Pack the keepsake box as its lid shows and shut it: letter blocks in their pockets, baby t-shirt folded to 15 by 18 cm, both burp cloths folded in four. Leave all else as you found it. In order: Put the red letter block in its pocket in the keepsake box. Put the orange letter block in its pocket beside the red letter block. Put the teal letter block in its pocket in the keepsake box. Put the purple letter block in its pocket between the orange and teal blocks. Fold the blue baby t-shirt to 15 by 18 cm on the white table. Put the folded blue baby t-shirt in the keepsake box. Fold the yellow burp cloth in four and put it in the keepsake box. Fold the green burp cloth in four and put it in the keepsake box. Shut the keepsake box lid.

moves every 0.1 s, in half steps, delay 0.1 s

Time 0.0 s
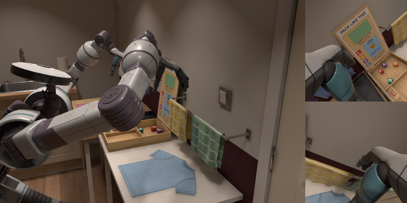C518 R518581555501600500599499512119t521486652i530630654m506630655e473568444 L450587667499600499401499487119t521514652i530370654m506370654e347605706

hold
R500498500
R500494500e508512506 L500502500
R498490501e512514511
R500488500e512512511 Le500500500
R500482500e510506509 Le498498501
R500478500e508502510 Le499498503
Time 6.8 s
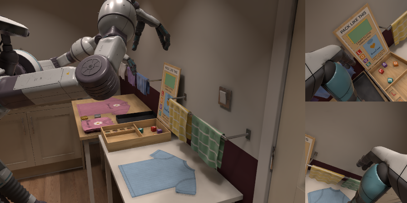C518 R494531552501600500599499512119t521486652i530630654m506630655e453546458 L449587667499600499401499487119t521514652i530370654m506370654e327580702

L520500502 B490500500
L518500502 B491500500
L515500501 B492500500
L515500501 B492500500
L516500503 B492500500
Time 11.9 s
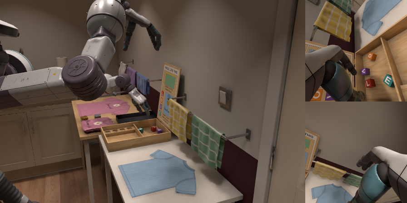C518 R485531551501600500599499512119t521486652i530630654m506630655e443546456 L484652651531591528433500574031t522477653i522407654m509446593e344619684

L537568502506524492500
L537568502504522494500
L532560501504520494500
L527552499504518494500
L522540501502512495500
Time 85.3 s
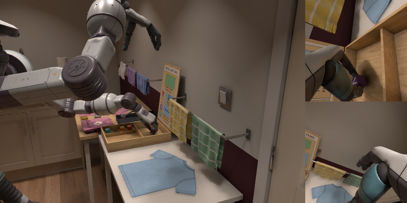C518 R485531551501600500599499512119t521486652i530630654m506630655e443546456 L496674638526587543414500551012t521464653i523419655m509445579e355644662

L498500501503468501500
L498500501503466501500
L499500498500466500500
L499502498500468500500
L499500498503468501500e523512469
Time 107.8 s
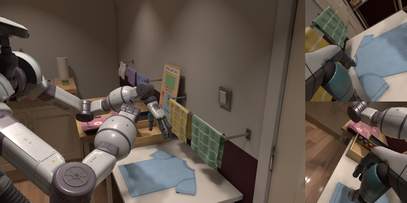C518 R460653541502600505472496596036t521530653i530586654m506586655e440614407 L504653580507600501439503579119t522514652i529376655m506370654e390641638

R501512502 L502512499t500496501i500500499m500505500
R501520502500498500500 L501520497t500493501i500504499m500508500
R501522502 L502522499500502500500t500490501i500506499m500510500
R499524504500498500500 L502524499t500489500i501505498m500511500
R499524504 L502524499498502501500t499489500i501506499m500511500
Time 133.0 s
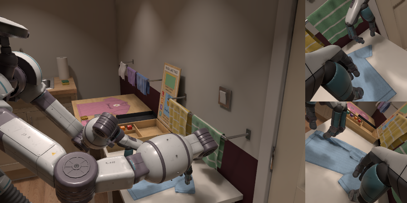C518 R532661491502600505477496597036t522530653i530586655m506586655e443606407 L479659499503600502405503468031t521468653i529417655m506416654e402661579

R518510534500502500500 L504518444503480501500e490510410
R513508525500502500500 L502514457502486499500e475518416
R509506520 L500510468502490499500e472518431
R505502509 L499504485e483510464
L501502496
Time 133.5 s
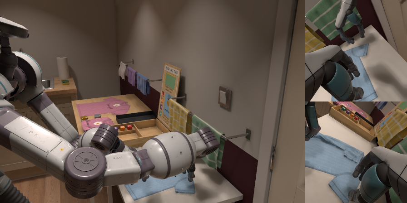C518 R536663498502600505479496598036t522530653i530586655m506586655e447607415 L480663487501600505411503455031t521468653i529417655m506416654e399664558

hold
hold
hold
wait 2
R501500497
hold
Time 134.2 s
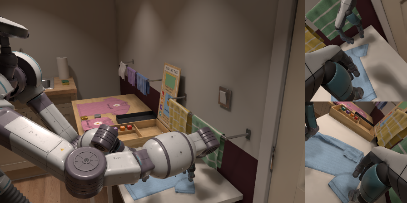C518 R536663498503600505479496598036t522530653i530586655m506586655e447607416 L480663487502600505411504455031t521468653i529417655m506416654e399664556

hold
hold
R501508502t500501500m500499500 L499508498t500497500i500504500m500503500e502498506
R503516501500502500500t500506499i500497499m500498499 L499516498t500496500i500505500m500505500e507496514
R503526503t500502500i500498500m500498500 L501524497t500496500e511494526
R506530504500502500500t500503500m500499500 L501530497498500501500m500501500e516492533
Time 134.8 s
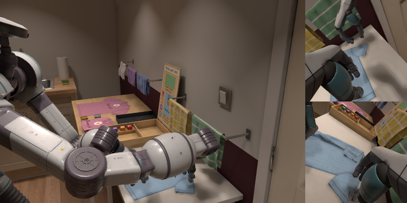C518 R536664498503600505479496598035t522530653i530586655m506586655e447607416 L480664486502600505411504455027t522466653i529419655m506418654e399664558

R506530504t500507498i500496499m500497499 L501532496t501491498i500507498m500502499e516490533
R505530502500502500500t500499500i499500500m500499500 L499534496497500499500t500499500i501500500m500501500e503498522
R505530502499502498500t500498500i500500501 L500532494t500497499i500502499e493506511
R503532503499502498500i500501501 L498532494t499503501i500497501
R503528503500502500500 L499528496
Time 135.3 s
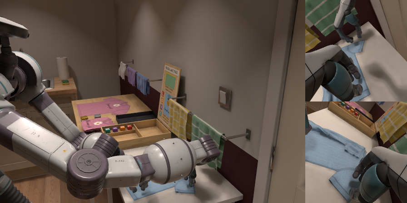C518 R537672499502600505481496598027t522535652i529583654m506583654e447610419 L480673486503600504411504455016t522460652i530424654m506422654e401663564

R503522503500502500500 L499524496
R503516503 L499520498i500499500
R503512501 L499514498
R502506499
hold
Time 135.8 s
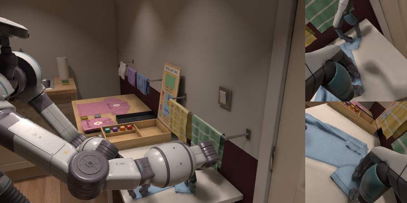C518 R538678499503600504482496598030t521533653i530583655m506584654e447613421 L479679484502600504411504455020t521462653i530422655m506422654e399665564

hold
hold
R500502500 L500502500
R500504500 L500504500
R500506500 L500506500500502500500
R500506500 L500506500
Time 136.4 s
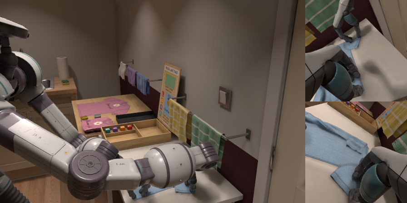C518 R538679499503600504482496598030t521533653i530583655m506584654e447613422 L479680484503600504411504455020t521462653i530422655m506422654e398665564

R500506500 L500506500
R500506500 L501506502
R500508500t500499501
L503506501
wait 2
Lt500501500
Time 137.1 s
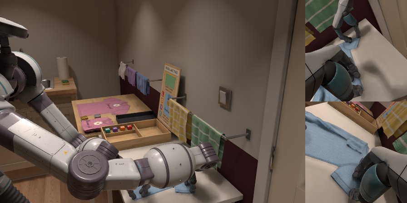C518 R538679499503600504482497598029t521533653i530583655m506584654e447613422 L479680484502600503410504456020t521462653i530422655m506422654e398665564

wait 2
R501506502t500503500i500496500m500497500 Lt500497500i500503500m500503500
R500506506t500505500i500494500m500495500 L503506503t500496500i500505500m500504500
R499508509i500494500m500495500 L506508504i500505500m500505500
R500508511t500505500i500494500m500495500 L508506504t500497500i500505500m500505500
R500506511t501505500i500494500m500495500 L508506504t501497500i500505500m500505500
R500508511t501505500i500494500m500495500 L508506504t501497500i500505500m500505500
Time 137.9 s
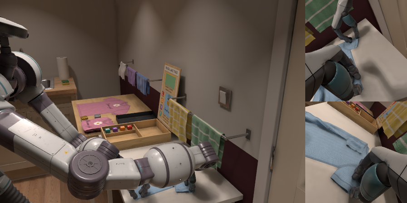C518 R538679501503600504482497598019t521538653i530577655m506578655e447614423 L480680485502600503410504456011t521458653i530428655m506427654e398665564

R500508511t501505500i500494500m500495500 L508508504t501497501i500506500m500505500
R498506511t500505500i500494500m500495500 L508506504t500497501i500506500m500505500
R498508511t500505500i500494500m500495500 L508506504t500496501i500506500m500505500
R499508509t500505500i500493500m500495500 L508508504t500494500i500506499m500505500
R500508506t500505500i500494499m500495500 L506508504t501493500m500505500
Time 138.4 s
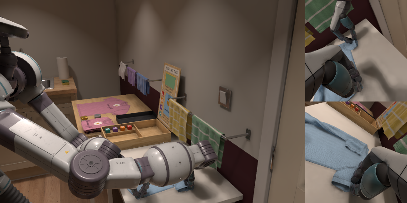C518 R537679503503600504482497598003t521545653i530567655m506570655e448614424 L482680485502600503410504456000t521454654i530436655m506435655e399665564

Rt500506500m500495500 L505508502500500500500t501493499
R501508502t501507499m500494499 L503508503t501491497i500506498m500502499
Rt501504499m500499500 Lt502481493i499512495m500506496
Rt502513496i500491497m500496498 Lt504471488i499518492m501509495
Rt503523491i499484494m501493496 Lt505470487i498520491m501510495
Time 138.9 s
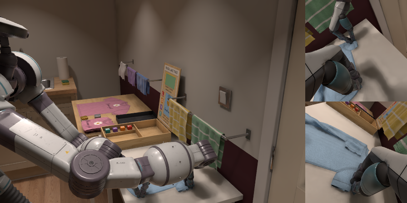C518 R537679504503600504482497598000t521549654i530563655m506564655e448614424 L482680486502600503410504456000t520450654i530439655m506438655e399665565

Rt504530487i498480491m501490495
Ri498481491
hold
Li497518492
hold
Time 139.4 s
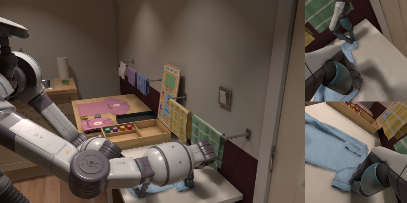C518 R537680504503600504482496598000t520551653i531560654m506564655e448614424 L482681486503600503410504456000t520448653i531440654m507441654e399665565

hold
R499502503498500501500 L501502502497500499500
R498496507496500501500 L499500503
R496486512494498500500 L498494505495500498500
R494476515493496498500 L496488508492500496500
R493472515491496499500 L494486508490500495500
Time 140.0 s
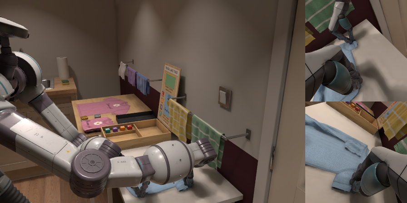C518 R537679505503600502482498598000t520551653i531560654m506564655e448613424 L482680486503600502411504456000t520448653i531440654m507441654e398665566

R493472515489496500500 L493488509490500495500
R491476518489496498500 L493490509490500495500
R493476522489494498500 L494490513490500495500
R489482523486492496500 L494490513490500495500
R488482525486492496500 L492490513487500494500t501500500i499496500m499495501
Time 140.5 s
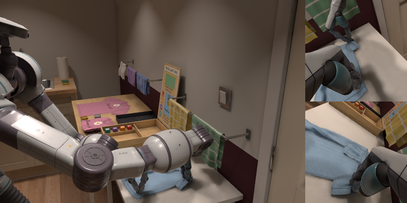C518 R535671509505600492477509597000t520551653i531560654m506564655e451608426 L481677488508599492411504455000t520449653i531440654m507441654e394668570

R488482527486492496500 L491492516487500494500
R486484528486492496500 L491492516487502494500t501500500
R486486528486490496500e513476519 L493492515487502494500t502489497i499507498m500501499
R490484527485492494500 L493494515487500494500t503488496i499508497
R488482527485492494500 L491494516487500494500t502495499i499504499m500501500e478506529
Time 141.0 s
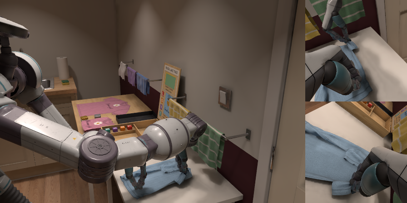C518 R532667515510598481471521594000t520551653i531560654m506564655e454604430 L479674491513597482411504455000t520449653i530435655m506437654e388671577

R486484528486492496500 L491494516487500494500t501501500i500500499m500499500
R489486523489492498500 L493492517490500495500
R491490522489494498500 L492494513490500495500i501501500
R493490515490496497500 L494496508492500496500t501498499i500502500m500501500
R494494513493496498500 L496498506495500498500i500503499
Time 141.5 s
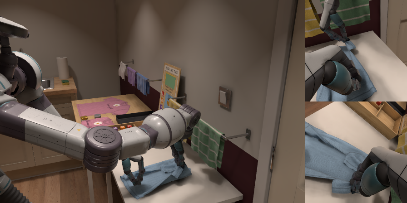C518 R529663522516594469466534587000t520551653i531560654m506564655e457599436 L477672495519594471411504455000t520449653i530434655m506436654e382673583

R498498505 Lt501498499
Lt501497499
hold
R500500500
hold
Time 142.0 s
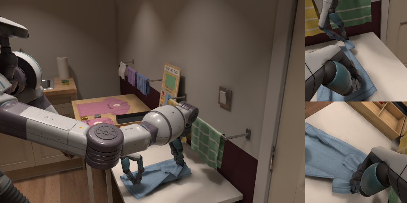C518 R529662523517593467464537586000t520551653i531560654m506564655e457598438 L477671496520593469411504455000t520449652i531435655m506437654e380674584

hold
hold
R499500503
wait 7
L503502497503500501500t501500500i500499500m500498500
L506504494508500504500t501508501i500491501m500492501
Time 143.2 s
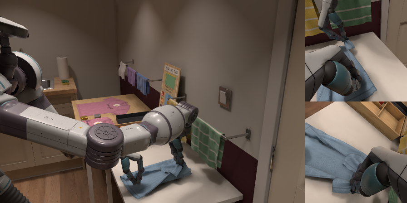C518 R528662523517593467464537586000t520551653i531560654m506564655e458598438 L477671496520593469411504455000t520449652i531435655m506437654e380674584

L511504488513498508500t501518501i501485502m500484501
L512506485516496509500t501519500i500483500m500487499
L513508483518496509500i499488499m500487499
L514508485518496509500
R500500500 L514508485518496511500t500502500
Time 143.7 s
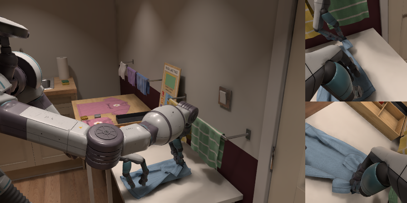C518 R529662523517593467464537586000t520551653i531560654m506564655e458598438 L479673494515596478411503454024t521465653i531419655m506422654e387671578

L514508485518496511500e541478467
L514508485518496511500i500501500
L514508487518496509500t500499500
L512510485518496509500
L511512488515498507500
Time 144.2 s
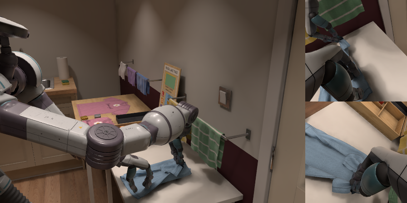C518 R529662523517593467464537586000t520551653i531560654m506564655e457598438 L482676490506600496413503451033t521469653i530416655m505416654e397666568

L506514494
L504514499503500501500
L500512500
L500510500
hold
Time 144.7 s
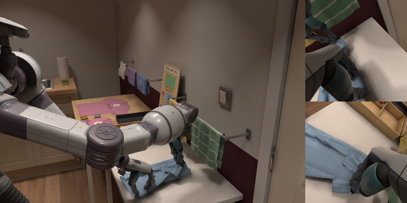C518 R529662523517593467464537586000t520551653i531560654m506564655e457598438 L484679489502600504413504450032t521468653i530416655m505416654e399664564

hold
hold
hold
L500502500
L500504500
L500506500
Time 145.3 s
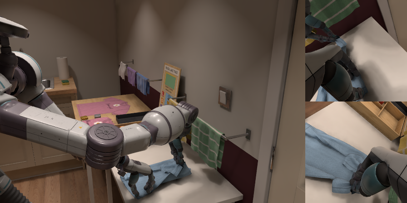C518 R529662523517593467464537586000t520551653i531560654m506564655e457598438 L484680489502600503413504450032t521468653i530416655m505416654e399665564

L500508500
L500508500
L501510502
L501508502
Lt501501501
hold
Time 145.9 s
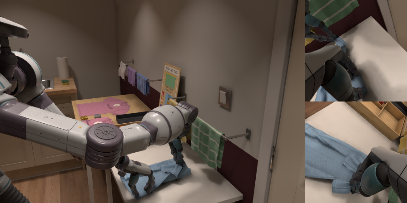C518 R528661523517593467464537586000t520551653i531560654m506564655e457598438 L484680489502600503413503450032t521468653i530416655m505416654e398665564

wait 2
Lt501499500i500502500m500501500
L503508501t500495500i500505500m500504500
L503506501
L503506503i500505500m500504500
L503506503t501495500i500505500m500504500
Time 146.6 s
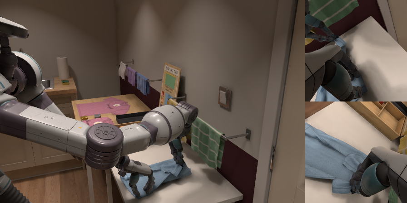C518 R528662523517593467464537586000t520551653i531560654m506564655e457598438 L484680489502600503413503450024t521464653i530421655m505419654e399665564

L505506502i500505500m500504500
L505506502t501495500i500505500m500504500
L503506503t500495500i500505500m500504500
L503506503i500505500m500504500
L503508503t500496500i500506500m500505500
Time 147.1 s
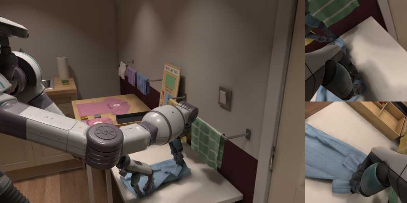C518 R528661523517593467464537586000t520551653i531560654m506564655e457598438 L485680489502600503413503450011t521458653i530428655m506426654e399665564

L503506503t500495500i500506500m500505500
L503506503i500506500m500505500
L505506502t500495500i500507499m500505500
L503506503t501495500i500506499m500505500
Lt501495500m500505500
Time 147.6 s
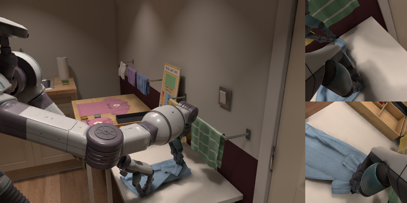C518 R528661523517593467464537586000t520551653i531560654m506564655e457598438 L485680490502600503413503450000t520453654i530436655m505433654e399664565

Lt501499500m500505500
Lt501492498i499507498m500502499
Lt502481494i499514495m501505497
L501508502t504471489i499520492m501507496
Lt505469487i499520491m501509495
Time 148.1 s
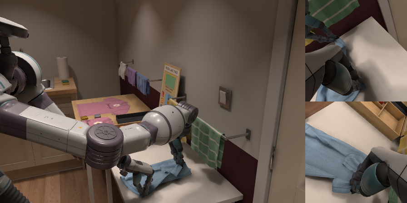C518 R528662523517593467464537586000t520551653i531560654m506564655e457598438 L485680490502600503413503450000t520451654i530441654m506437654e399664565

Lt505470487
Li502518492
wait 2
Li498517492
L501504502
L499500503497500497500
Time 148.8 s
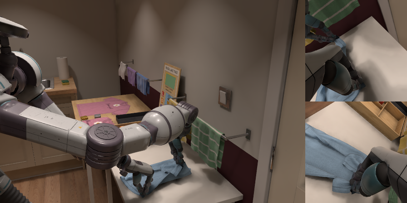C518 R528661523517593467464537586000t520551653i531560654m506564655e457598438 L485681490502600503413503450000t519450653i531441654m506436654e399665565

L498492505492500494500
L494486508487502494500
L491482510485504493500
L489486510487504492500
L489488512487502492500
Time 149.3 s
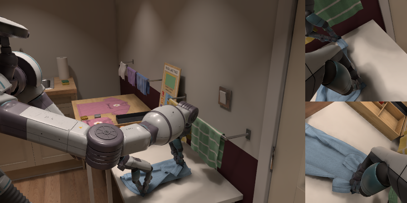C518 R529662523517593467464537586000t520551653i531560654m506564655e458598438 L485678491506600497413503451000t519450653i529440654m506437654e395667569

L492490513485502493500
L491492516485502493500
L489492517485502493500
L488492515485504493500
L489492517487504492500e473510537
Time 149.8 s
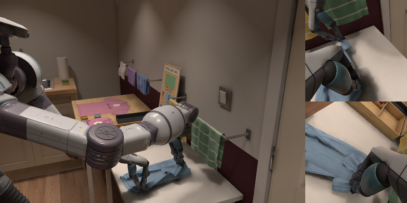C518 R529662523517593467464537586000t520551653i531560654m506564655e457598438 L482675494513597482412503452000t519450653i529440654m506436654e388671576

L488492515487502492500e474508534
L492492513487502494500
L493494511490502495500
L494498508492500496500
L497500503495500498500
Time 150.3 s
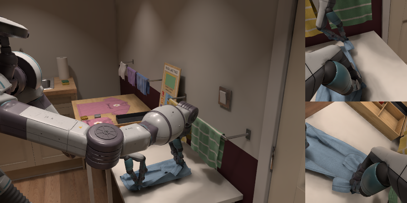C518 R529662523517593467464537586000t520551653i531560654m506564655e457598438 L480673497519594470411503454000t519450653i529440654m506436654e381673584

hold
L500500500
hold
hold
R498502505497498499500 L497500503497500497500
R495504510495496498500 L496500506492500496500
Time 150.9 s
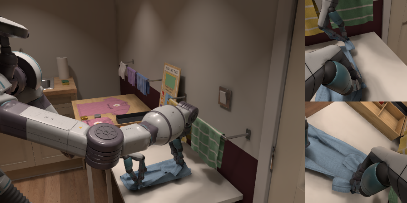C518 R529662523517593467464537586000t520551653i531560654m506564655e457598438 L479672498520593468411503454000t519450653i529440654m506436654e380673585

R491504518492496494500 L493502509488500496500
R490504520489496493500 L491502511485502493500
R488506521487494494500 L492504513484502491500
R488508521488494496500 L492504513484500491500
R491508522488494496500 L492504513485500493500
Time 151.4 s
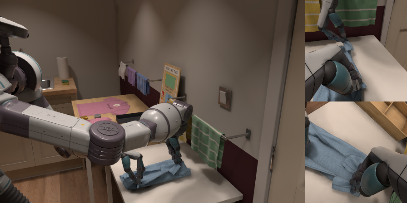C518 R526663528523588460463546580000t520551653i531560654m506564655e458597442 L478673500525587457411503455000t519450653i529440654m505436654e372676590

R490510520488496496500 L491504511485500493500
R490510520489496493500 L491504510485500493500e466504529
R488512521489494493500 L491506510485502493500e466504529
R489514518490494495500 L493506511485502493500e464504525
R489516518490496495500 L493508511487500492500
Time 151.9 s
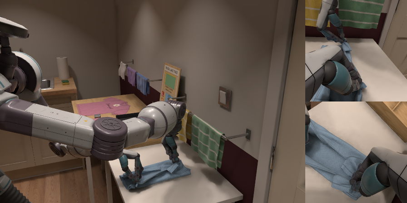C518 R524665533530582452462556573000t520551653i531560654m506564655e459596449 L476673502530579446411503455000t519450653i529440654m505436654e363677596

R491518518490496495500 L493506511487500494500
R491522518490496495500 L493508509487500494500
R491522516492494494500 L493508511487500494500
R491522516492494494500 L493510509489500493500
R494518513492496494500e502496523 L494508508489500493500
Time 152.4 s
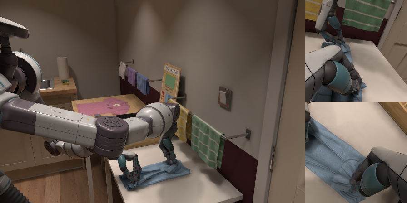C518 R522670537535577447461564567000t520551653i531560654m506564655e460597456 L474675504534571438411503454000t519450653i529440654m505436654e353678601

R494516513492498496500 L494508506490500495500
R495510510494498496500 L496506506
R496510506 L497504503495500498500
R499504503 L501502502
hold
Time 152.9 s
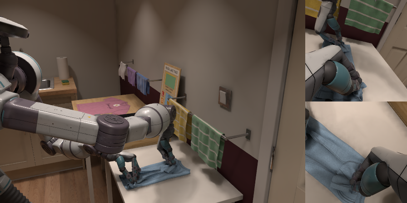C518 R521674539539572443463569562000t520551653i531560654m506564655e460597460 L473676506537564433411503454000t519450653i529440654m505436654e347678603

L500500500
hold
hold
R499506503 L501502497
R499510503 L501506496
R498512505 L500510494
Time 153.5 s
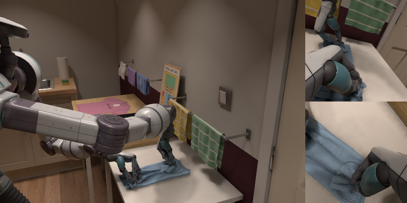C518 R521674540539572443463569562000t520551653i531560654m506564655e460598461 L473676506537564433411503454000t519450653i529440654m505436654e347678603

R498512505 L500510494
R498512505498498501500 L500508494
R498512505 L500508494
R499506504500500500500
hold
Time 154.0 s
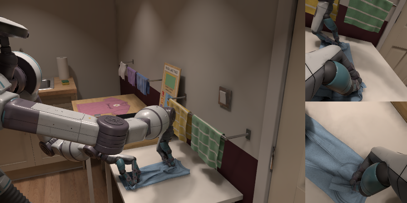C518 R520677541539572443462569561000t520551653i531560654m506564655e459599463 L473678504537564433411503454000t519450653i529440654m506436654e346679601

L500504500
hold
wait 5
R500498500503500501500t504524490i498485494m500493496 L500502500t505475489i500515493m501507496
R500496500505500502500t503508496i498499498m500503498 L501502502503500501500t503492496i500500499m500497499
R501494502506500504500t501489500i498514501m500512500 L501500502t502511500i499484501m500488500
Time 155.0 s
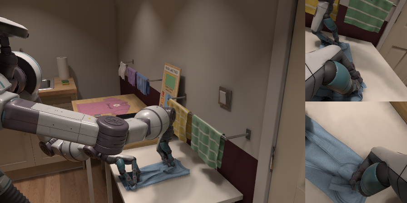C518 R520677541539573444462568562000t521552653i534560654m506563654e459599462 L473678504537564433411503454000t520449653i534441654m506436654e346679601

R499494503506500504500t501480501i497520501 L501498502503500501500t501517501i497478501m500483500e510496509
R499494503508500504500i500515501m500515501 Lt501519502i499484501m500483501e510496509
R499494503508500504500i499511500m500511501 L499496503t500510501i499490500
R501494502506500504500i499506499m500510500 L498496501501500502500m500497501
R501494502506500504500i499505499 L500496500503500501500
